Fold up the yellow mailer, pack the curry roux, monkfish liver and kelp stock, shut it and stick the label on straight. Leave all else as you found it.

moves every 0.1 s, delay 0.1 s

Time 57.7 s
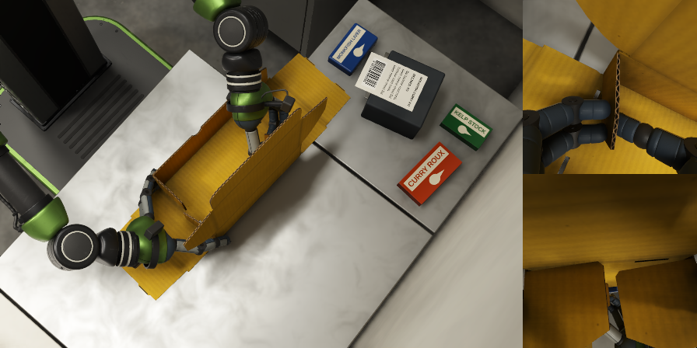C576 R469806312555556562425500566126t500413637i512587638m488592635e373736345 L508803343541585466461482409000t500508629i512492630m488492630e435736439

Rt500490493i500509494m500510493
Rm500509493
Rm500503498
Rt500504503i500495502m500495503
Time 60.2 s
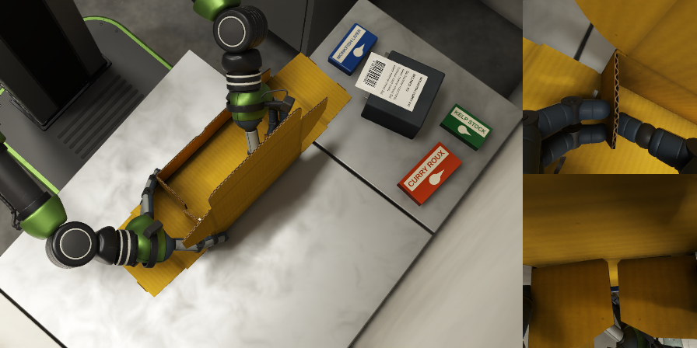C576 R469806312556556561426500567126t500421643i512584641m488588638e372736346 L508803343541585466461482410003t500511629i512491630m488491630e435736439

Lt500503500i500496500
Ri500460511m500491504 Lt500502500i500496500m500497500
Li500498500
Rt500528508i500458511m500492504 L499499500501505498500t500508500i500492500m500491500
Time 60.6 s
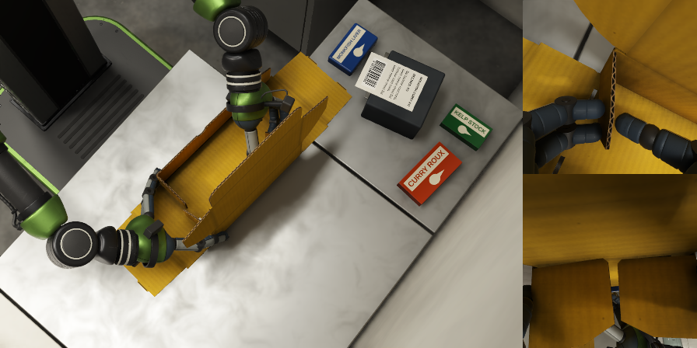C576 R469806312556556562426500567126t500421643i512584641m488587638e372736346 L508804343541585466461482410010t500513629i512486630m488487630e435736439

L498500498502514493500t500510500i500491500m500487500
L496500495504520489500m500487501
L494501491504520488500t500505501
Ri500457511m500494503 L492500488504517489500i500498501m500500501
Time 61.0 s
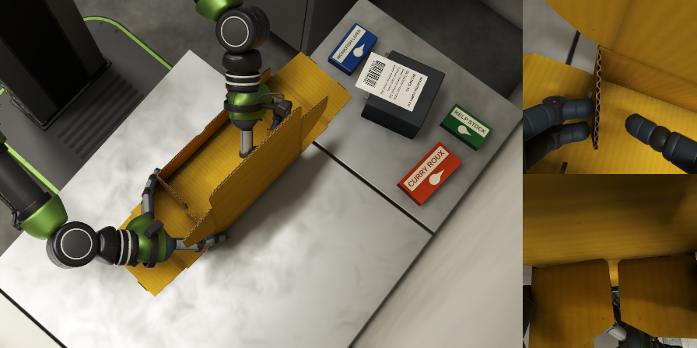C576 R470806312555556562426500567126t500421643i512584641m488587638e373736346 L507804342542582462445490417030t500523629i512477630m488474630e436736438

L490500486504514491500m500503500
L490500485503511493500
Rt500527508i500456511m500495503 L492501484502508494500
L495500483501505496500
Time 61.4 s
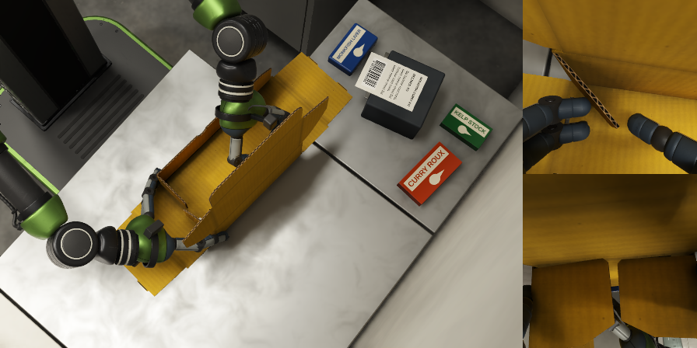C576 R470806312556556562426500567126t500421643i512584641m488588638e373736346 L504804337544580459433499426031t500524630i512476631m488476631e438736436

Ri500455511 L498499482i500502499
L499499484
hold
Ri500453511m500496502
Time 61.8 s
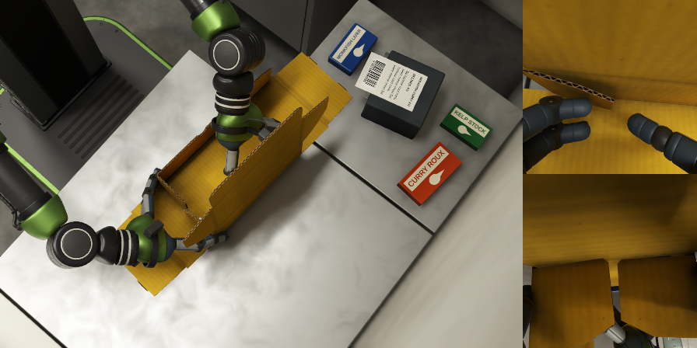C576 R470806312556556562426500567126t500421643i512584641m488588638e373736346 L504804331545579458432500427030t500524630i512477631m488476631e440736433

hold
hold
L498492509t500509500i500492500m500492500
L495482518t500513505i500486505m500488505
L494468527t500511504i500484505
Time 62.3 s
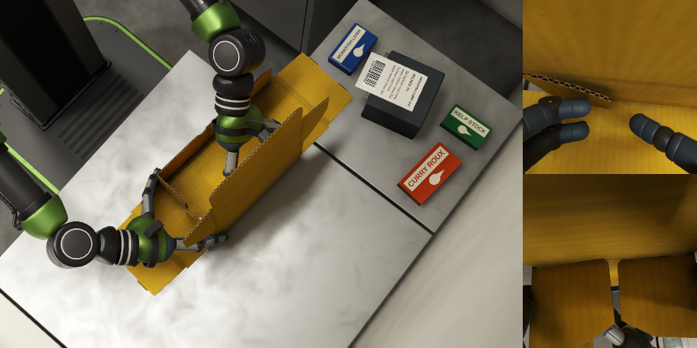C576 R470806312556556562426500567126t500421643i512584642m488588638e372736346 L503802333545579458432500427042t500530631i512471632m488471632e439736435

L495457533i500487505
L495451538501502500500i500492503
Rt500530508i500478507m500485508 L493453543503505499500i500500501
Rt500517501i500499500m500474511 L486466547509514497500i500504499
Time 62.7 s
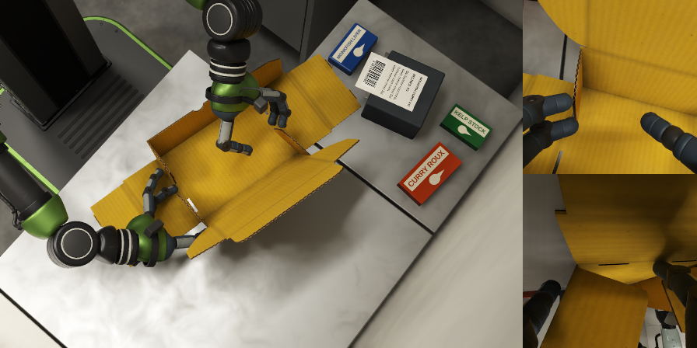C576 R470806312555556562426499567102t500446651i512547652m488583641e373736346 L501787345544579458430501429057t500536634i512459637m488465635e431736444

Rm500476510 L479483551516523495500i500506499
Rt500510497i500496498m500479507 L473497554521531494500i500504499
Rt500508497i500494498m500485504 L471505556524534494500
Rt500508497i500492498m500488502 L470510556524536494500
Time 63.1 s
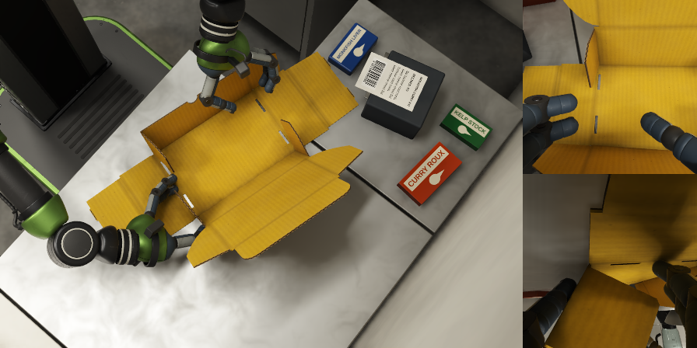C576 R470806312555556562426500567077t500459650i512549651m488559651e373736346 L495784359538584461415515449055t500536634i512464636m488465635e426735448

Rt500509496i500489497m500487499 L471514553524534495500
Rt500520492i500478494m500478494 L477524541518523498500
Rt500519492i500478494m500480494 L485535527512511501500
Rt500522492i500479495m500481494 L493545513505499504500
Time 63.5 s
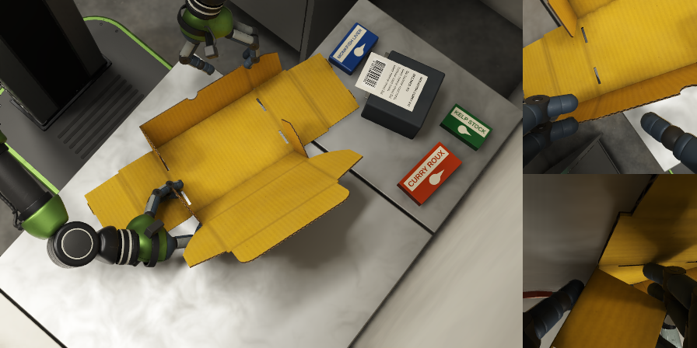C576 R469806312555556562426499567053t500468645i512535646m488541648e373736345 L485791376530591471405527486054t500536634i512464636m488465635e421734452

Rt500524492i500482497m500480496 L501547503501493505500
Rt500524493i500486499 L510538495
Rt500525492 L519526490501498502500t500502502i500499502m500498502
Ri500484498m500488499 L525514485502504500500i500499502
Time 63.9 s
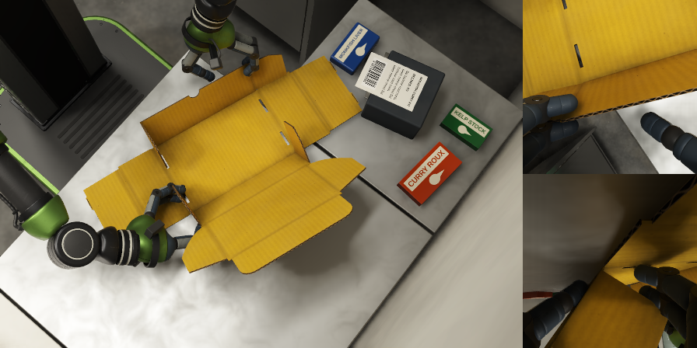C576 R470806312555556562426499567045t500471644i512531645m488535646e373736345 L487804376528592474405523480055t500537634i512464636m488465636e424735449

L527506481503509498500t500496495i500505495m500504495
L523502476504514496500i500501500
L517501472505518495500t500492495i500499501m500508495
L507503471506521494500t500489498i500497503m500510498
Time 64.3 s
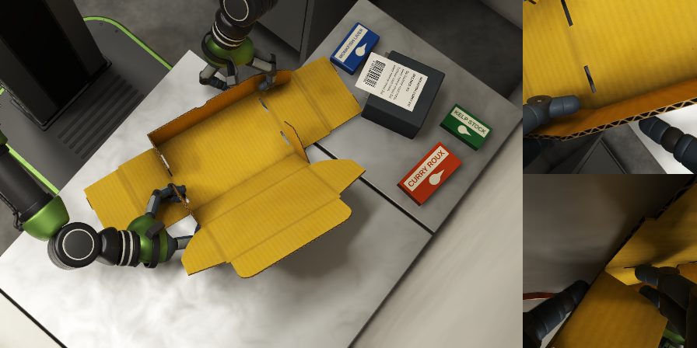C576 R470806311555556562426498567044t500471644i512531645m488535646e373736345 L495806370527593475404526494047t500532630i512466636m488471630e433736441

L500502468506524493500t500489499m500511500
Rt500524493i500484498m500486497 L495500467505526493500t500499499i500500498m500501501
L490498468504527494500t500496498i500505494m500504500
L485499472505528494500t500493496i500510492m500511497
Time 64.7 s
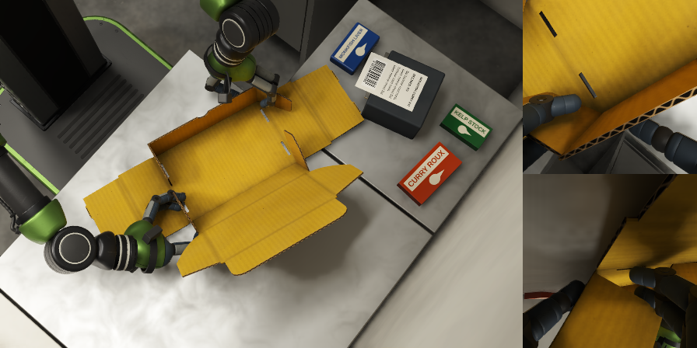C576 R468805308555558560427500568043t500468644i512526642m488530646e373735345 L495808364529593478408533520040t500525629i512467634m488470631e438736436

L480497474505529494500t500488494i500513492m500516495
L476496475504528495500i500510496
Rt500527492i500492503m500491498 L476496479503524495500t500494497i500507498m500516495
R499499501500500500500 L500499501500499500500t500496500i500504500m500514496
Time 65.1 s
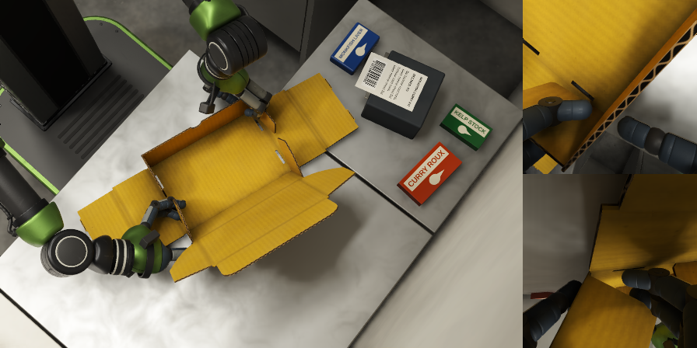C576 R468805306556559558428501569039t500465645i512518637m488525645e373736345 L492808361529593478417536543019t500514623i512479627m488476630e439736434

L506500505499494501500t500500502i500499502m500508498
Lt500506504i500495503m500499501
Lt500511505i500495503m500492503
Lt500511505m500491503
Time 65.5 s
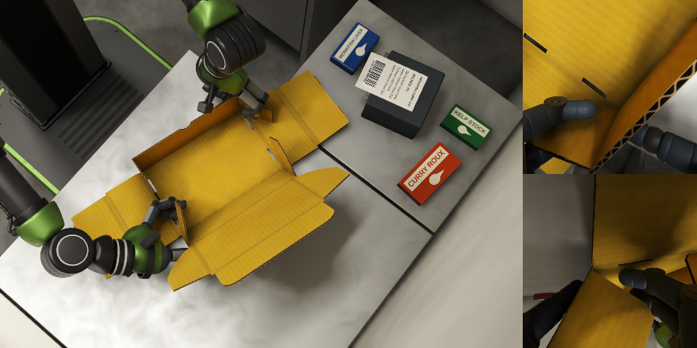C576 R469804306556559559429498570035t500469645i512517639m488526645e373736345 L492808361529593478416536541017t500516626i512480629m488484628e439736435

Lt500509503m500492502
Lt500504501m500494501
Lt500501500i500499501
Lt500499500
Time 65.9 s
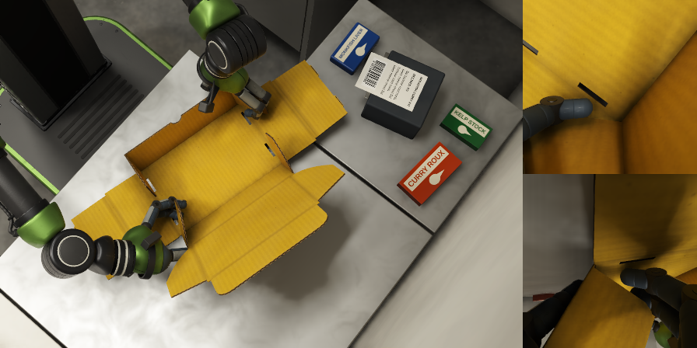C576 R468805306555559559428497570034t500470645i512518640m488526645e373736345 L492808362529593478416536541033t500526630i512477630m488475631e439736435

hold
Rt500512497i500497501m500496499 L500499501t500508501i500490501m500489501
R497501502t500499500i500499500m500499500 L500498502t500510503i500489503m500487503
R496501503t500499500i500501500m500501500 L501497504t500509502i500491502m500487503
Rt500498500i500503501m500503500 L501496505m500491502
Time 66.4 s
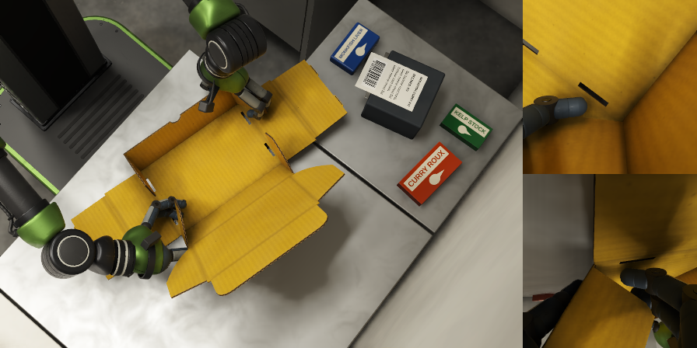C576 R468805306555559559428498569037t500468645i512517639m488527646e373736345 L492807362529593478416536541049t500533632i512469633m488465633e439736435

R497500503t500498500i500505502m500504500 L501496506m500497500
R497499502t500493500i500513504m500510500 L501496505m500502500
Rt500483500i500524505m500520501 L501496505m500505499
R497499501t500477499i500534504m500520500 L501496505m500506499
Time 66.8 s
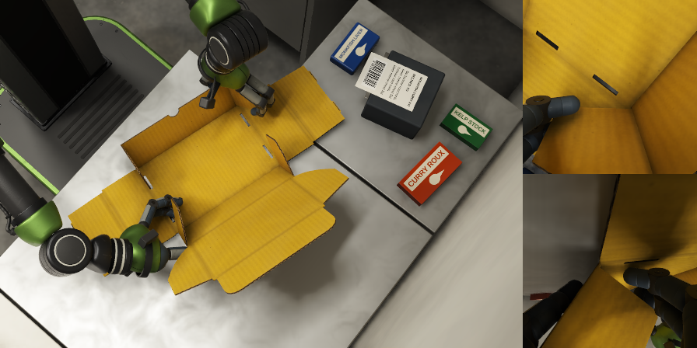C576 R467805307556559559427500569049t500463645i512525642m488533646e372736346 L493806363529593478416536541055t500535632i512466633m488461634e438736436

R497499501t500479498i500535502m500513500 L502493506
R495499500t500485498i500529500 L503488507
R492499498i500519499 L503482508m500501500
R487499494t500501501i500497501 L503479508
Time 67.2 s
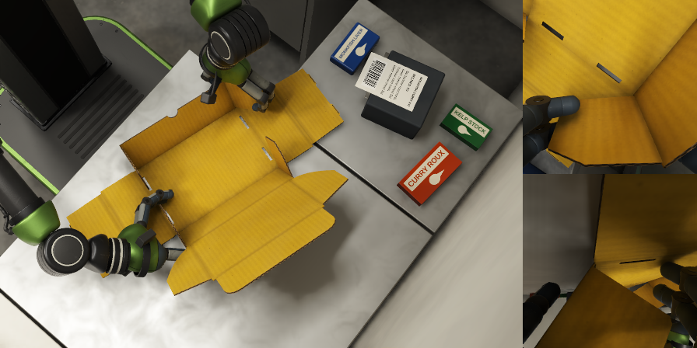C576 R466805307556558559427500569096t500441644i512559646m488549646e372736346 L494804365529593478416536541052t500535632i512466633m488465633e438736436

R482499491t500508501i500490501 L504477508500499500500t500498500i500501500m500502500
R480498489t500509501i500485501 L505475506499497502500t500494498i500504499m500505499
R477498490t500493501i500504501m500514501 L507473502496492505500t500497498i500503498m500503498
R475497491t500484501i500512501m500519501 L509470497491485509500t500497499i500502499m500503499
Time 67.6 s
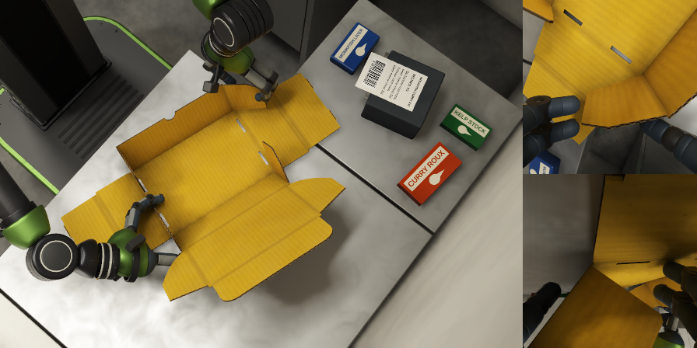C576 R461805304556558559427501569089t500446645i512554646m488550646e370736346 L495796367528593478415535539047t500532631i512468633m488468632e437736437

R470495494t500483500i500513500m500515500 L511469493489479512500t500501499i500500499m500500499
R464492499t500487498m500507499 L512470489489475513500m500500499
R459490503t500498499m500502499 L513473484491473513500t500501499i500500499
R457489506t500502500 L514476481495472513500i500500499
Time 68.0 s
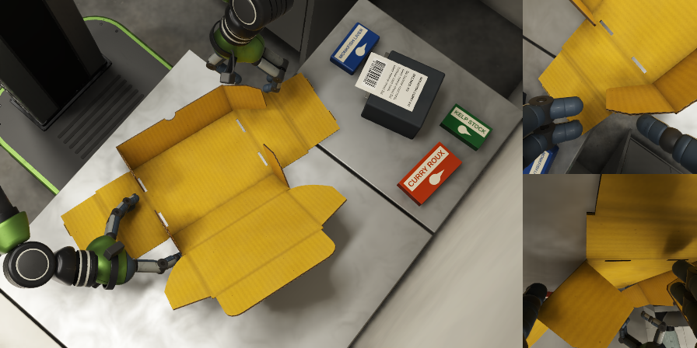C576 R451803302556558559427501569123t500427645i512567647m488567647e366736351 L499786365523594473405527514046t500532630i512469631m488469631e440736435

R455488506500505499500t500495499i500510498m500510498 L515478479498471513500
R454487507501514496500t500485494i500518493m500518493 L516479478500470513500
R461488507501518496500t500477487i500525487m500525487 L513483481500475510500
R476492506501514497500t500475483i500526484m500527484 L508489488500484506500
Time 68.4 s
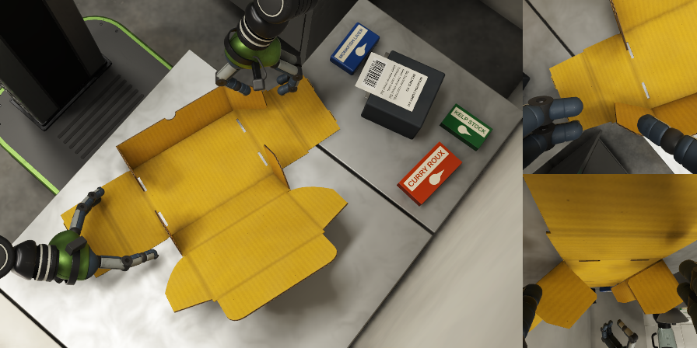C576 R436799303562557554434502575126t500419642i512579643m488579643e362736364 L504779358517596477403513481046t500532629i512469630m488469631e447735429

hold
hold
Ri500504497
hold
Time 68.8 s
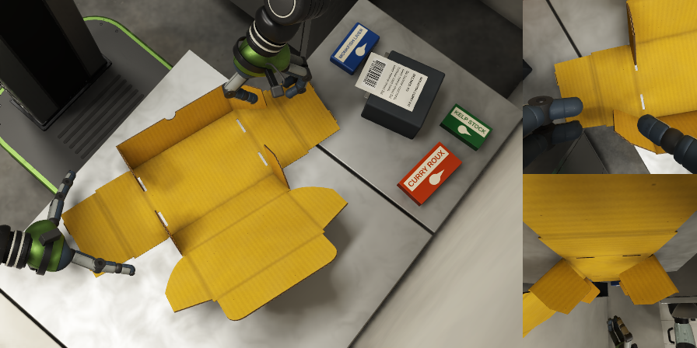C576 R432798304568556548441503581126t500400629i512601629m488602629e361735368 L505777356516596478405509472046t500532629i512469630m488469631e448735428

hold
R499499501
L499499502
L499499502
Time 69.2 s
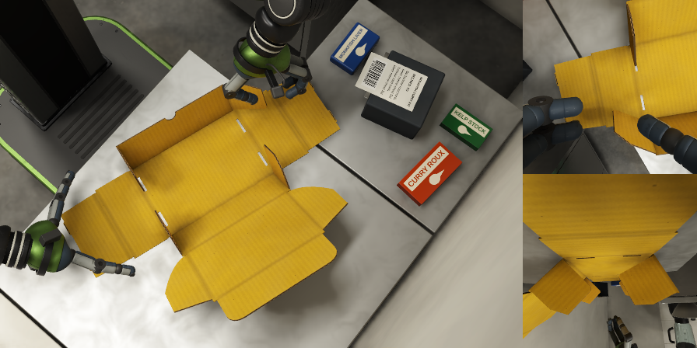C576 R432798303568556548441502580126t500400629i512602629m488602629e361735368 L505777356516596478404510472046t500532629i512469630m488469631e448735428

hold
hold
L500505485501494504500
L502511469503488509500t500497499i500502499m500502499
L504516456504483512500t500498500i500502500m500502500
